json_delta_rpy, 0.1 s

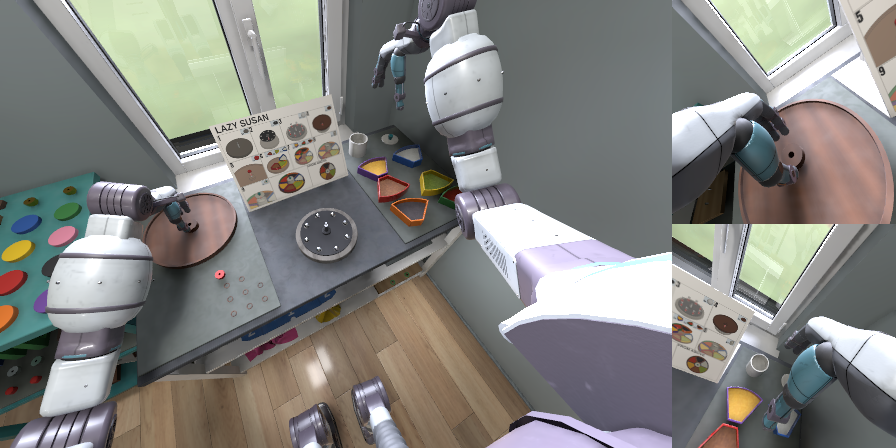R 808 -437 323, -1 0 -100, 100 0 -1, 119, tips 21 -14 152, 30 130 154, 6 130 155. L 777 285 70, 0 1 -100, -99 -10 0, 60, tips 22 -18 153, 34 -98 155, 9 -98 155. Base. Head -22 56. Camera 202 -26 673, 51 -20 -83, -37 -93 0

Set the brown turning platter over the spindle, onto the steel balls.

{"left": {"position": {"x": 0.0, "y": 0.1, "z": -4.5}}}
